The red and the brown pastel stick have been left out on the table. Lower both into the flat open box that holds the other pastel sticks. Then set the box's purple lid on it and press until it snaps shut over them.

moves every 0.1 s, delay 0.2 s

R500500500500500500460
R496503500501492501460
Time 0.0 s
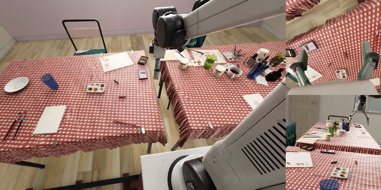C553 R520609375498600502487502401126e545487268

R490509500504480502460
R482516500507465503460
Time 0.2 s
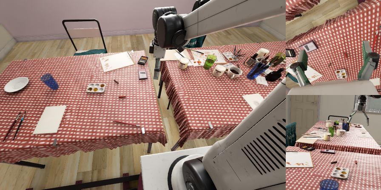C553 R520609375498600502488502401119e545487268

R475522499510451504460
R470526499512441505460
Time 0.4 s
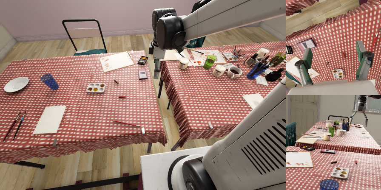C553 R518611375496600505503505400093e545487268

R467528499514436506460
R466529499515434505464
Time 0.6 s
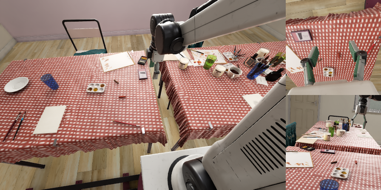C553 R513615375492599509532511406064e545487269

R466529499517434505500
R466529498518434505500
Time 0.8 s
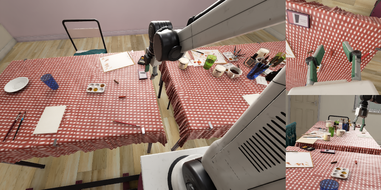C553 R508620375485598512562519424035e544488271

R466529498519434505500
R466529498520434505500
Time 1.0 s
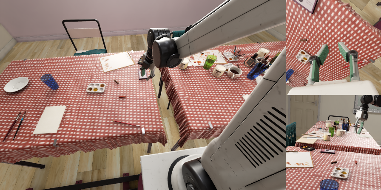C553 R502624375477596515584527453028e542488275

R466529498522435506500
R466529498523435507500
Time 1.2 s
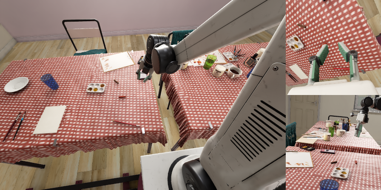C553 R497629375469594515594532488028e541490280

R466528498524436507500
R466528497526436508500
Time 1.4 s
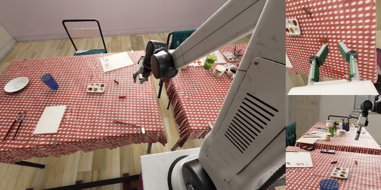C553 R492633374461591514590535525028e539492286

R466528497527437509500
R466529497528438511500
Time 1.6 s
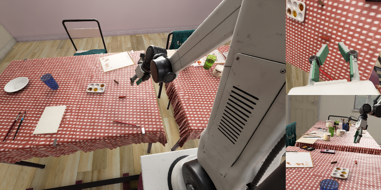C553 R486638374453588511575533558028e537494293

R466529497529439512500
R469527497526446512500
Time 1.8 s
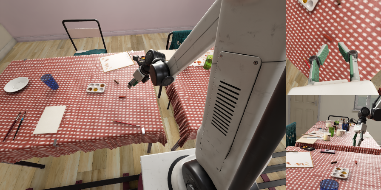C553 R481642374445583507549525584028e535498301

R473524497522455511500
R480517498516469508500
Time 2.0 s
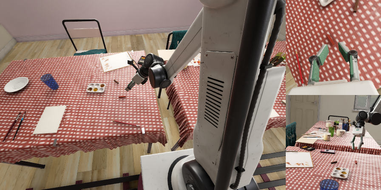C553 R476647373439579501519514597028e532503309

R489510498509482505500
R495504499
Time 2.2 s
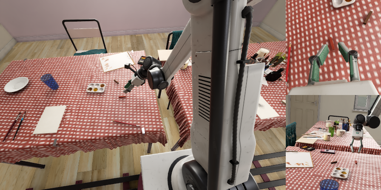C554 R472650373435576496498504600028e531507314

hold
hold
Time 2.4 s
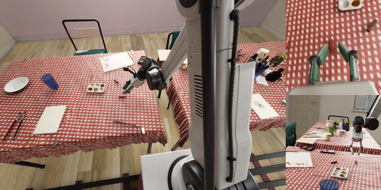C553 R471651372434575494492500600028e530509316

hold
R500501499
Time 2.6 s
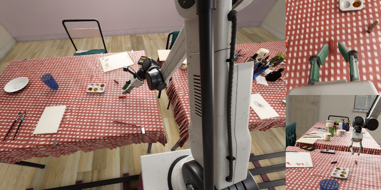C553 R471651372434575494491500600028e530509316

R497508497
R494517495
R491524494
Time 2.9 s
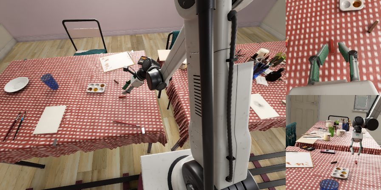C553 R471652372434575494491500600028e530509317

R491527494
R493523495
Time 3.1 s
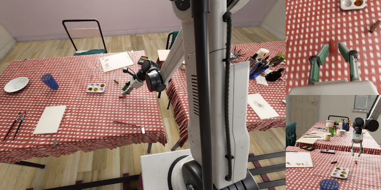C553 R469655371434575494491500600028e528511319

R495518497
hold
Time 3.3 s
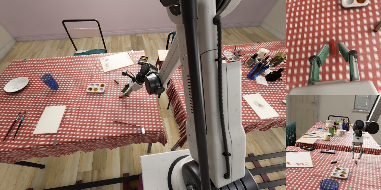C553 R468659370434574494491500600028e526514322

hold
R499502500
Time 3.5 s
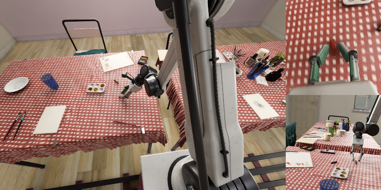C553 R467661370434574494491500600028e525516324

R500501500500500500479
hold
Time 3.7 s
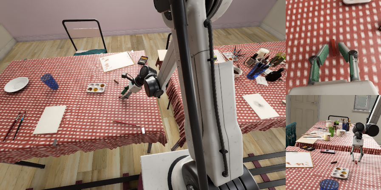C553 R467662370434575494491500600028e525516324

R500500500
hold
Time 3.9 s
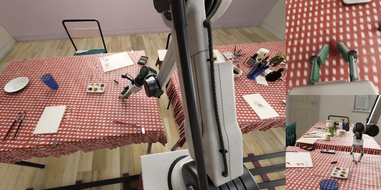C553 R467662370434575494491500600015e525516324

hold
hold
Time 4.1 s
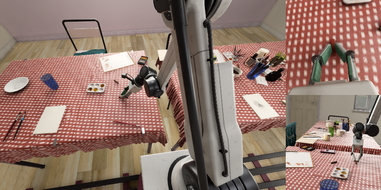C553 R467662370434575494491500600010e525516324

R500500500500500500496
hold
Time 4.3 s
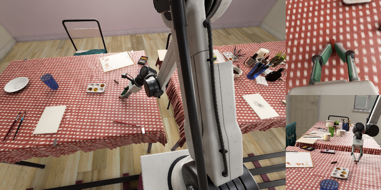C553 R467662370434575494491500600009e525516324

hold
hold
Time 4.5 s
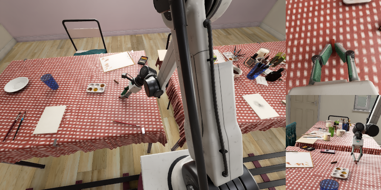C553 R467662370434575494491500600009e525516324

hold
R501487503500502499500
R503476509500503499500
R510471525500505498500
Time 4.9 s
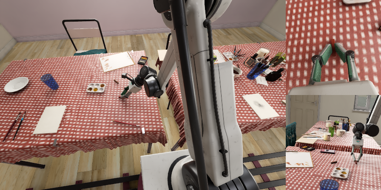C553 R467662370434575494491500600009e525516324

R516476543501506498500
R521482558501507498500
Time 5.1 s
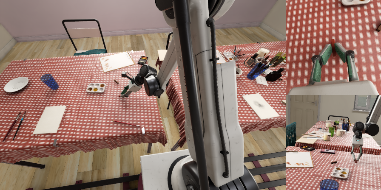C553 R468658372434575495493501600010e527512320

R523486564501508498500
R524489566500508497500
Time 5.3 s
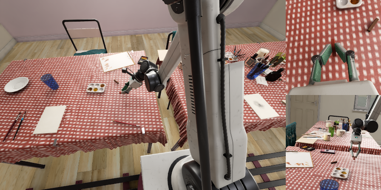C553 R470654378435576497496500600010e530511320

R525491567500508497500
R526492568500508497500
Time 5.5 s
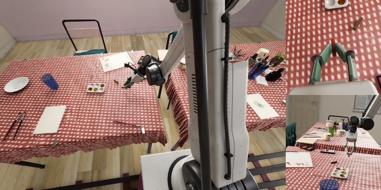C553 R474652388436577500500500600011e532512321

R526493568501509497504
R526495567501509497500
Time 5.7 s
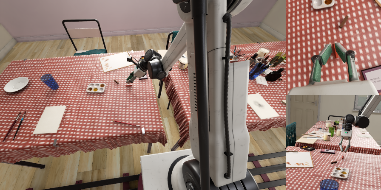C553 R478651399437578502504501600006e534513323

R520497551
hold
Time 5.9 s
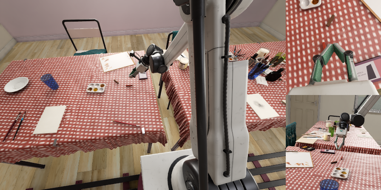C553 R482649410439579505508501600004e536516326

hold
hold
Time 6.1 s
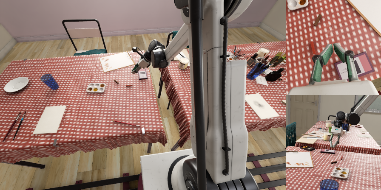C554 R485649418440580507512500599004e537517328

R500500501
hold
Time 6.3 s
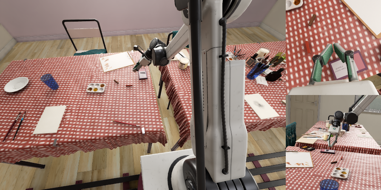C553 R486649420440580507512500599004e537518328

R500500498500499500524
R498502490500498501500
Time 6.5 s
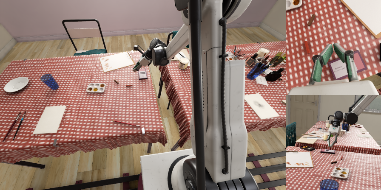C553 R486649420440580508513500599004e537517328

R496504479500495502500
R493507465500492504500
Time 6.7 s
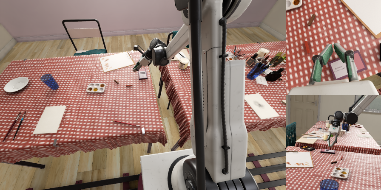C553 R486649419440580507512500599015e537517328

R492509455500490505500
R491510450500489506500
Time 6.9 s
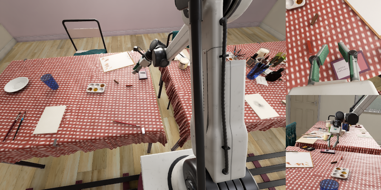C553 R485650415438579505508500600028e537517328

R491509452500489506500
R493507461500490505500
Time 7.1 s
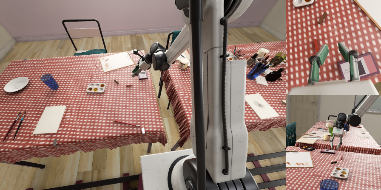C553 R483651407436577502503500600028e537516327

R495505472
R497503484499496502500
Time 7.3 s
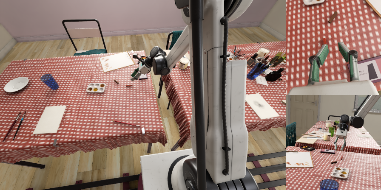C553 R482653400433575499497499600028e536516327

hold
hold
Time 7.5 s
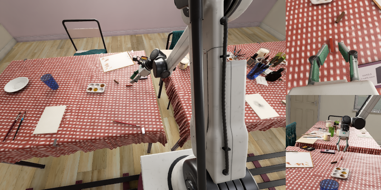C553 R481653397433574497495499600028e536516327

R500500499500499500500
hold
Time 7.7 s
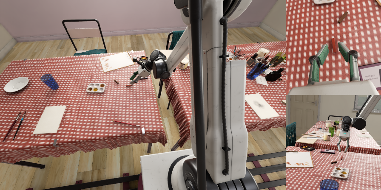C553 R481654396432573496494500600028e536516327

hold
R496507500
R492514499500501500500
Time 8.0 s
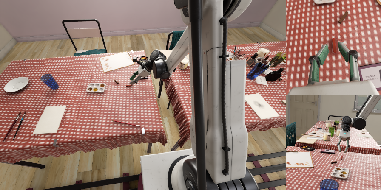C553 R481653396432573496493500600028e536516327

R490520499
R490521499
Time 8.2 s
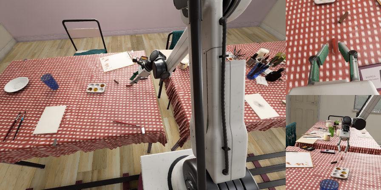C553 R480655396432573496493500600028e535517328

R492518499500501500500
R494514500
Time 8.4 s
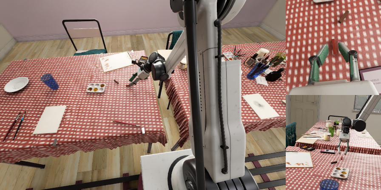C553 R479658396432573496494500600028e534520330

R497509499
hold
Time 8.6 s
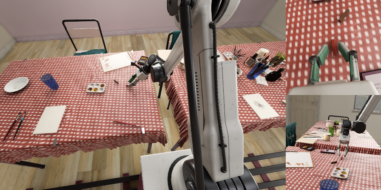C553 R478661395432573497495500600028e533521331

hold
R500501500500500500479
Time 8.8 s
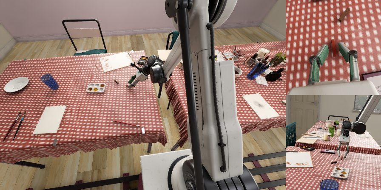C553 R477662395432573497495500600028e533522332

hold
hold
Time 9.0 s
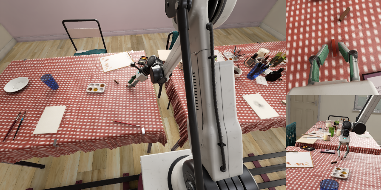C553 R477662395432573497495500600028e533522332

hold
hold
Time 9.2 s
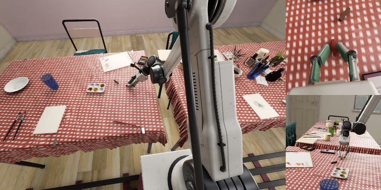C553 R477662395432573497495500600010e533522332

hold
R500499500500500500496
